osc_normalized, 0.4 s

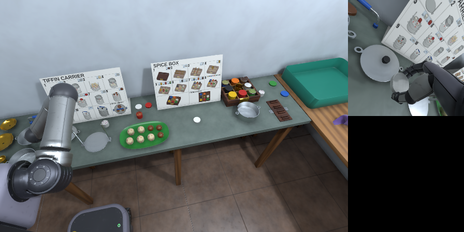R 432 -11 65, -1 0 -100, 88 -48 0, 45, tips 13 8 104, 20 66 105, 6 66 105, -8 35 47. Base. Camera -215 -503 916, 62 -10 -78, -19 -98 -2

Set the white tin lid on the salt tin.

[0.230, -0.426, 0.178, 0.006, 0.004, -0.414, 0.25, 0.000, 0.000, 0.000, 0.000, 0.000, 0.000, 0.000, 0.000, 0.000, 0.000, 0.006, -0.005, 0.000, 0.000, 0.000]
